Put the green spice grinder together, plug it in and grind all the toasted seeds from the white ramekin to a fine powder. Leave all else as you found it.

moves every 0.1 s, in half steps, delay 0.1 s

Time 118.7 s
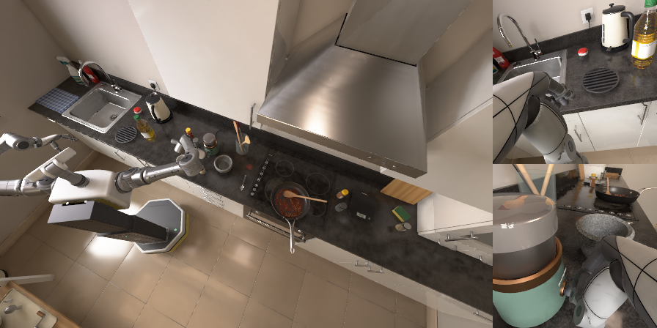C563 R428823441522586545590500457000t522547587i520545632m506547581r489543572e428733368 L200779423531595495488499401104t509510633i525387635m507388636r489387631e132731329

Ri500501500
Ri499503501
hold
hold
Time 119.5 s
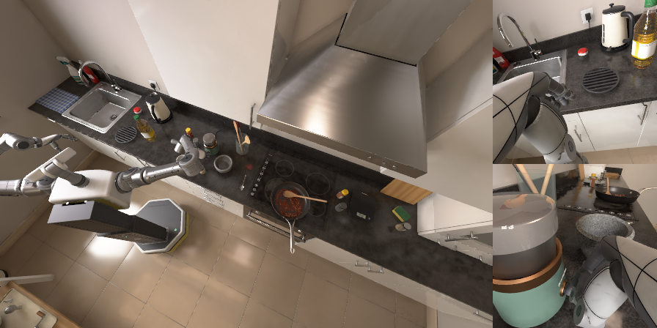C563 R428823441522586545590500457000t522547587i519547632m506547581r489543572e428733368 L200779423531595495488499401104t509510633i525387635m507388636r489387631e132731329

Ri500499499
Ri500499499
hold
hold
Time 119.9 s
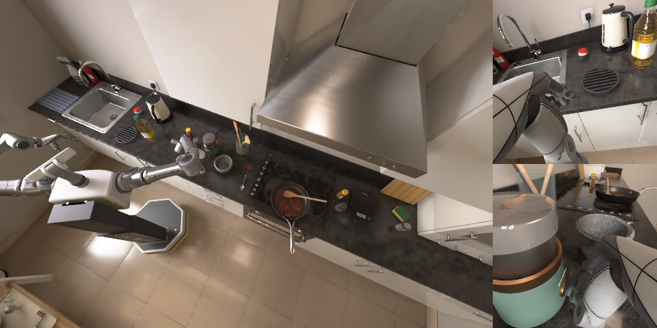C563 R428823441522586545590500457000t522547587i520546632m506547581r489543572e428733368 L200779423531595495488499401104t509510633i525387635m507388636r489387631e132731329

Ri500499500
Ri500498499
Ri500497499
hold
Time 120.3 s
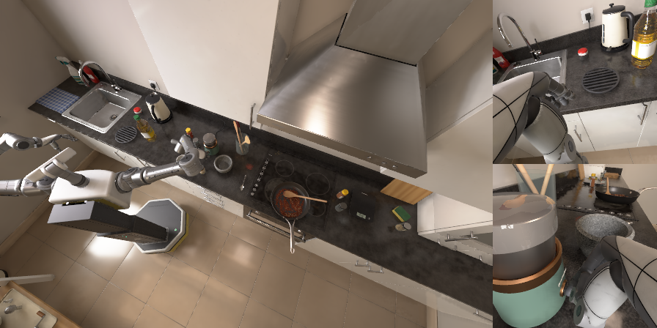C563 R428823441522586545590500457000t522547587i520545632m506547581r489543572e428733368 L200779423531595495488499401104t509510633i525387635m507388636r489387631e132731329

Ri500498499
hold
hold
hold
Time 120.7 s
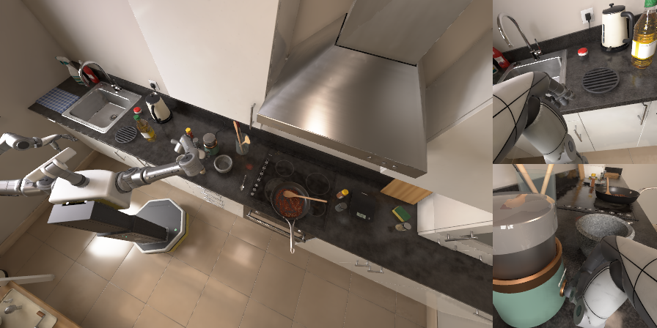C563 R428823441522586545590500457000t522547587i520543631m506547581r489543572e428733368 L200779423531595495488499401104t509510633i525387635m507388636r489387631e132731329

hold
hold
hold
hold
